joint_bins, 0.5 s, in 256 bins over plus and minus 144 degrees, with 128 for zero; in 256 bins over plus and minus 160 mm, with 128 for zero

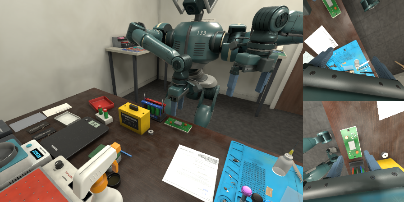R joints 100 -5 -110 78 -76 72 -10, 425 97 85, 0 0 -100, 100 0 0, 58. L joints 127 67 -115 111 -74 94 -89, 401 323 231, 0 -1 -100, -76 65 -1, 110. Torso joints 309. Base. Camera 950 316 436, -72 -49 -48, -57 82 0

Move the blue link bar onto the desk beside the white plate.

134 145 130 142 129 131 124 50 128 128 128 128 128 128 128 255 128 128 128 128
